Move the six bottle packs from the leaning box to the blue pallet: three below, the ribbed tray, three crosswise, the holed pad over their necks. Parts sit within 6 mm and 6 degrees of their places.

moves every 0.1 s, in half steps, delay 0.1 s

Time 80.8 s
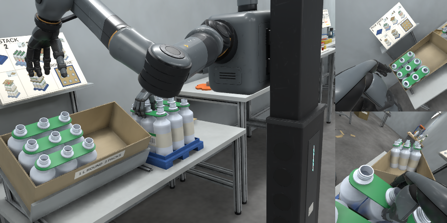C516 R466605613502600501430502428041t517515623i526574624m506570624r485576621e566549611 L416524465500600500575500434096t517513622i529394623m506393625r482393621e497521404

hold
R500500500t501510499i500493499m500498499
Rt500503500i500498500m500499500r500499500
Rt500499500i500501500m500501500r500501500
Rt500499500i500501500m500502500r500502500
Rt500499500i500502500m500502500r500503500
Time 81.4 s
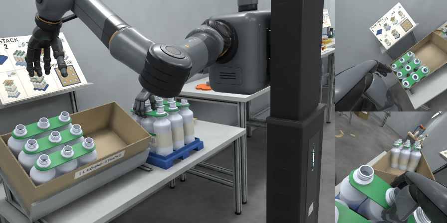C516 R467605613502600501430502428045t517512623i526575624m506571624r485577621e566549611 L417523465500600500575500434096t517513622i529394623m506393625r482393621e497521404

Rt500498500i500502500m500503500r500503500
Rt500495500i501506500m500507500r499506500
Rt500490500i501512500m500516500r499510500
R500500500i501511500r499509500
Rt500496500m500510500
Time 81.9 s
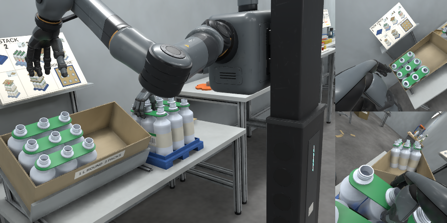C516 R467605613502600501430502428057t517507623i527582624m506580624r484584621e566549611 L417523465500600500575500434096t517513622i529394623m506393625r482393621e497521404

hold
Rt500501500
R500494500
R500468500
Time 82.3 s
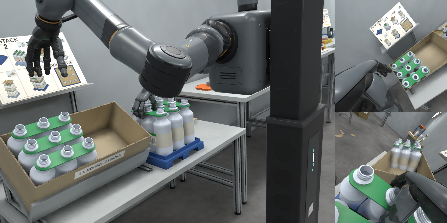C516 R467605613502600501430502428069t517503623i527589624m506589624r484589621e566549611 L417523465500600500575500434096t517513622i529394623m506393625r482393621e497521404

R503438500
R510416499500502503500e519476525
R520408499499502508500e536478529
R548428498501500520500
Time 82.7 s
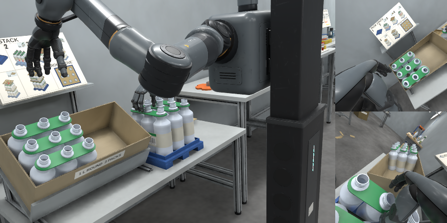C516 R467593613501600501430501429069t517504623i527589624m506589624r484589621e568546615 L417523465500600500575500434096t517513622i529394623m506393625r482393621e497521404

R581452499503502531500
R612462504503502540500
R628464510503500546500
R629472523504500544500
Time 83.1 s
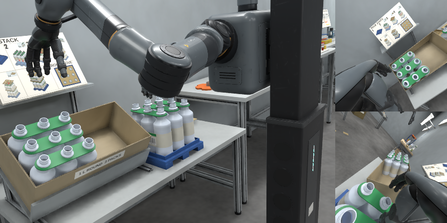C516 R482580613478598504430487430069t517504623i527589624m506589624r484589621e594549619 L417524465500600501575500434096t517513622i529394623m506393625r482393621e497521404

R618482532503502537500
R590494536501500526500
R559502534500500516500
R528504523501500507500
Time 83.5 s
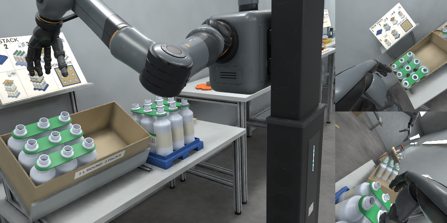C516 R507574620452587507435470430069t517504623i527589624m506589624r484589621e627550611 L417523465500600501575500433096t517513622i529394623m506393625r482393621e497520404

hold
R501502502
hold
hold
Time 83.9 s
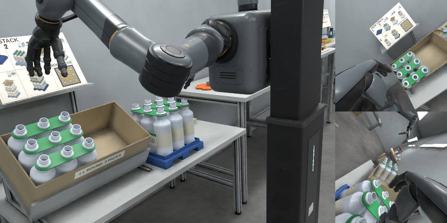C516 R510575622449586508436469429069t517504623i527589624m506589624r484589621e631550609 L417523465500600500575500434096t517513622i529394623m506393625r482393621e497521404

hold
Ri500501500
Rt500496501i501506501m500503501r501493499
Rt500490500i501512500m500509501r502476492
Rt500486499i501511500m500514501r503457471
Rt500488498i501510499m500514500r503461455
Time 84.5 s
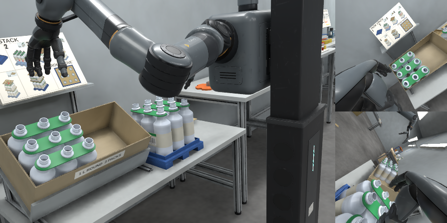C516 R510575622449586508436469430079t517499624i528596625m506593625r484580619e631550609 L417523465500600500575500434096t517513622i529394623m506393625r482393621e497521404

Ri501506498m500509499r501478457
hold
hold
Rr500499497
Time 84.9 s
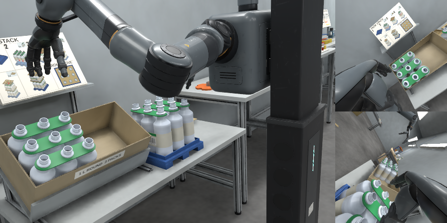C516 R510575622449586508436469430096t516488622i529603624m506607625r487541570e631550609 L417523465500600500575500434096t517513622i529394623m506393625r482393621e497521404

hold
Rr500500499 B501500498
B503500491
B507500478
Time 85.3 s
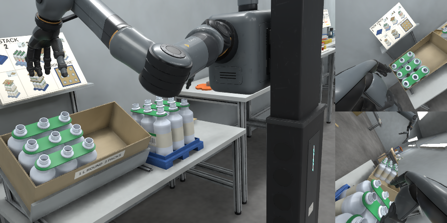C516 R510575622449586508436469430096t516487622i529602625m506607624r487540567e631550609 L417523465500600500575500434096t517513622i529394623m506393625r482393621e497521404

R500502503 L498500504 B511500464
B515499451
R501502504 L498500507 B518499440
R503500503 B521498430
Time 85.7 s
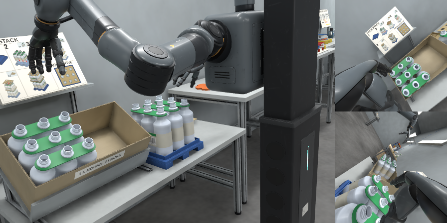C516 R519575632450586513429469436096t516487622i529602625m506607624r487540567e639550606 L410523485500600501568501426096t517513622i529394623m506393625r482393621e481520419

B523498423
L501500502 B525497418
R501502502 L501500504 B526497416
B526497415
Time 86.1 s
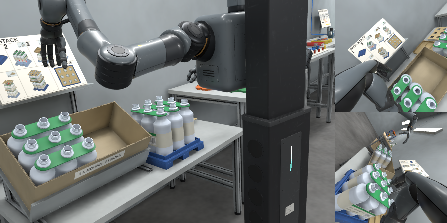C516 R538575647454586522419469450096t516487622i529602625m506607624r487540567e650550600 L404523522500600501553500415096t517513622i529394623m506393625r482393621e464520440

B525497418
B524497423
L502498496 B523497430
B520498439
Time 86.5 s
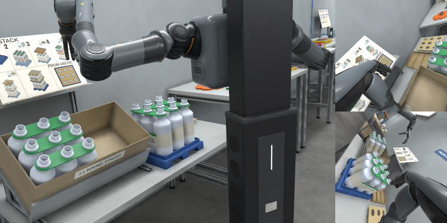C516 R566575659460586532410469471096t516487622i529602625m506607624r487540567e664550588 L406523571500600500531500405096t517513622i529394623m506393625r482393621e445520477

B517498450
R499498498 L499500496 B513498461
L500500494500500500500 B509498474
R497498497 L499498493 B505498487
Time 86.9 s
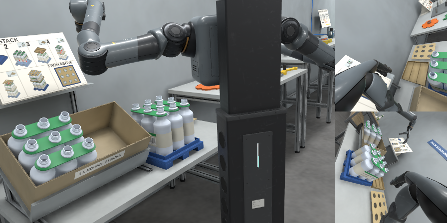C516 R587575664466586538406469486096t516487622i529602625m506607624r487540567e671550578 L414523602500600500516500401096t517513622i529394623m506393625r482393621e437520503

L498498494 B503499500
B507499511
B513499523
R497502505 L498502504 B521499536
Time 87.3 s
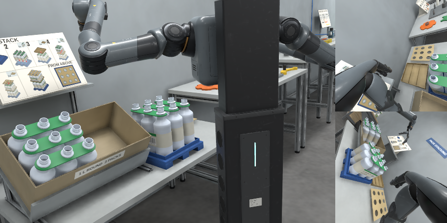C516 R588574666466586539406469487096t516487622i529602625m506607624r487540567e671550579 L415523606500600500514500401096t517513622i529394623m506393625r482393621e437520508

L498502504 B527500548
L497502503 B533501559
R497500500 B539501569
L496502498 B542502574
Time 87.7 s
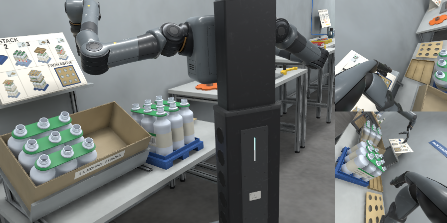C516 R569575680462586534408469476096t516487622i529602625m506607624r487540567e662550603 L405523598500600500526500404096t517513622i529394623m506393625r482393621e438521504

R497500500 B545503580
B547503583
R497500500 B548504582
B547504581
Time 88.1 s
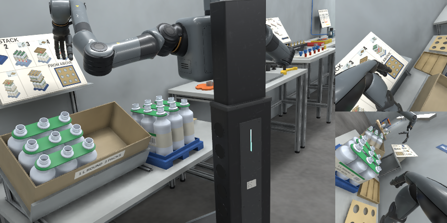C516 R531575697455586525416469456096t516487622i529602625m506607624r487540567e639550643 L389523582500600500547500412096t517513622i529394623m506393625r482393621e443521497

L500500497 B545504578
B542503570
B538503563
B533503554
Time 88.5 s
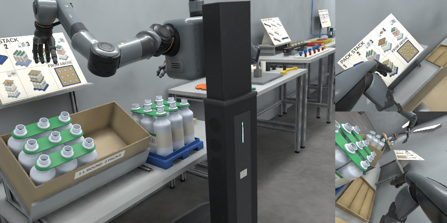C516 R489575706451586514428469438096t516487622i529602625m506607624r487540567e607550677 L377523561500600500566500425096t517513622i529394623m506393625r482393621e449521490

L500498500 B527502544
R504498499 B520502530
L503498500 B512501518
B505501507
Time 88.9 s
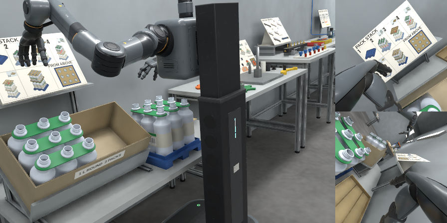C516 R463575706450586507437469429096t516487622i529602625m506607624r487540567e584550694 L371524547500600500575500434096t517513622i529394623m506393625r482393621e453521487

R506498500 L506498500
hold
hold
hold
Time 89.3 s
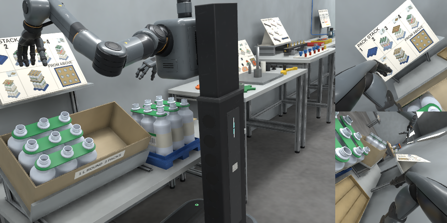C516 R461575706449586507438469428096t516487622i529602625m506607624r487540567e582550696 L372523546500600500576500435096t517513622i529394623m506393625r482393621e453521487

hold
hold
hold
R494528502t500505502i500497500m500494500 B500500500
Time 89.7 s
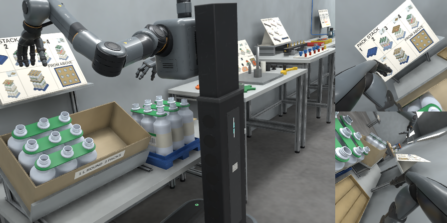C516 R461575706449586507438469428096t516487622i529602625m506607624r487540567e582550696 L371523546500600500576500435096t517513622i529394623m506393625r482393621e453521487

R485560507t500510502i499491500m500488500
R479588513t500512501i499491499m500488500
R478608514t500511500i499494498m500488500
R476618513t500508500i499493499m500488500
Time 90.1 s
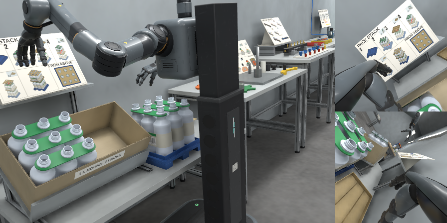C516 R459587708449586506438469428083t516495623i528593626m506597624r487540567e579555694 L371523546500600500576500435096t517513622i529394623m506393625r482393621e453521487

R478620511i499489500m500488500
R479620513501500502500t500504498i499487500m500488500
R479622513t500509500i499488500m500488500
R481618511500500500500t500512500i499488500m500488500
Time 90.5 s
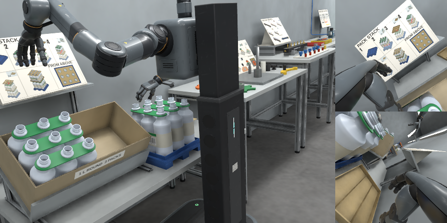C516 R454613710449586506438469428061t517504624i527581625m506582624r487540567e569564690 L371523546500600500576500435096t517513622i529394623m506393625r482393621e453521487

R482608510t500512500i499493500m500490500
R485588507t500510500i500495500m500495500
R491562505t500510500i500497500m500497500
R497530503501500502500t500501500
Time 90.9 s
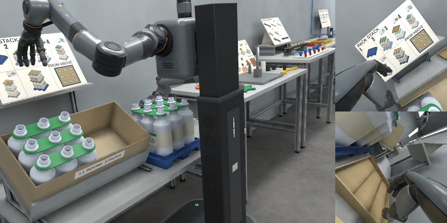C516 R450637712449586506439469428036t517518624i526570625m506569625r487540567e557571686 L371523546500600500576500435096t517513622i529394623m506393625r482393621e453521487

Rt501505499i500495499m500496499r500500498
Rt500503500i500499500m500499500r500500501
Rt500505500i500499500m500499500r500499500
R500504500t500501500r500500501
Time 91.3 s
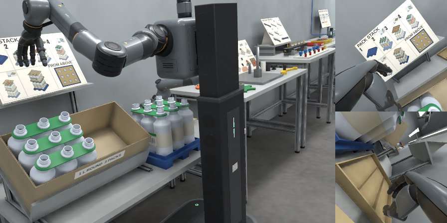C516 R449641712449586506439468427026t517523623i525566624m506566624r487540566e554571685 L371523546500600500576500435096t517513622i529394623m506393625r482393621e453521487

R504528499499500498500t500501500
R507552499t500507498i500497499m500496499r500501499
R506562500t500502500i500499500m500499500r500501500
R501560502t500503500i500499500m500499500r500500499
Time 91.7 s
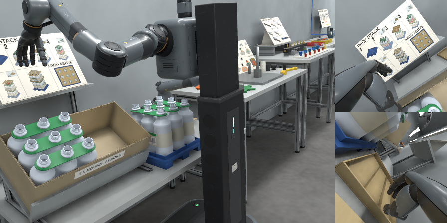C516 R451647712449586506439469428023t517527623i525566624m506566624r487540566e551572684 L371523546500600500576500435096t517513622i529394623m506393625r482393621e453521487

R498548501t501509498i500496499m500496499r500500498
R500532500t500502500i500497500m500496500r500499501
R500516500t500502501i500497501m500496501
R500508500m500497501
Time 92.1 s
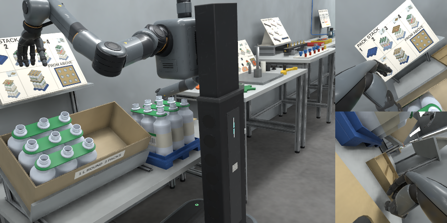C516 R451658712449586505439468428012t517534622i525562624m506562623r487540565e542573683 L371523546500600500576500435096t517513622i529394623m506393625r482393621e453521487

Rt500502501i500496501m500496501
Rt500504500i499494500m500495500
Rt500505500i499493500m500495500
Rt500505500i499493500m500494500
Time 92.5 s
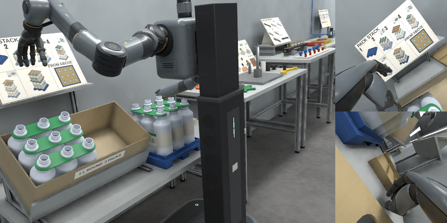C516 R451659712449586506439469427008t517534624i525559625m506557625r487540567e541573682 L371523546500600500576500435096t517513622i529394623m506393625r482393621e453521487

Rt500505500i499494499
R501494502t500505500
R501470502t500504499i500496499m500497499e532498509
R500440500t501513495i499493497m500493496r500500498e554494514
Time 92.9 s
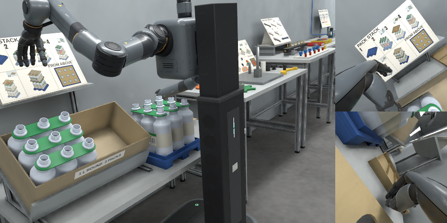C516 R451659712450586506439469428000t517539624i524552625m506552625r487540567e542573683 L371523546500600500576500435096t517513622i529394623m506393625r482393621e453521487

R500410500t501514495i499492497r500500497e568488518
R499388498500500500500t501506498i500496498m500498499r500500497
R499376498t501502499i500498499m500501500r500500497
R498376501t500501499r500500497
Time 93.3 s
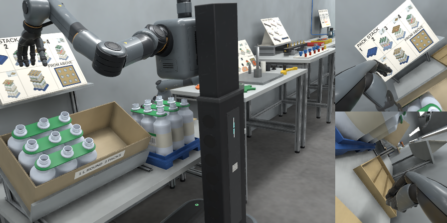C516 R450640713450586506438469428000t516542623i524552625m506549624r487540564e556570687 L372523546500600500576500435096t517513622i529394623m506393625r482393621e453521487

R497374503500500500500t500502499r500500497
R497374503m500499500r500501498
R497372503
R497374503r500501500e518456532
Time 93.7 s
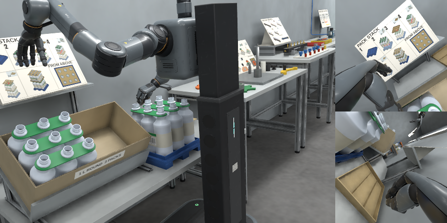C516 R450612713450586507438469428000t517540623i524552625m506550624r487540561e565564692 L371523546500600500576500435096t517513622i529394623m506393625r482393621e453521487

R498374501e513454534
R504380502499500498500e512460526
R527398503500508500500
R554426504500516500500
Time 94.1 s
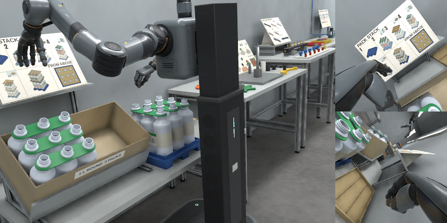C516 R450584713450586506438469428000t517540623i524552625m506550624r487541561e569554699 L371523546500600500576500435096t517513622i529394623m506393625r482393621e453521487

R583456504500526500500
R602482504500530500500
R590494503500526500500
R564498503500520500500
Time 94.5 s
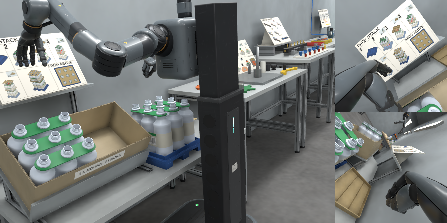C516 R466573715452586516426469440000t517540623i524552625m506550624r487541561e588547694 L371523546500600500576500435096t517513622i529394623m506393625r482393621e453521487

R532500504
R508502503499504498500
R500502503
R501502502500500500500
